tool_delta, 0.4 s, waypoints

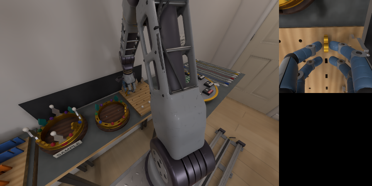R -77 447 549, 0 100 0, -61 0 79, 13, tips 18 -14 146, 18 15 147, -18 15 146, -18 -14 147. Camera 487, 0 65 76, 100 0 0

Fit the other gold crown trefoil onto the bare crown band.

R500500500500500500488t500506500i500494500m500494500r500506500
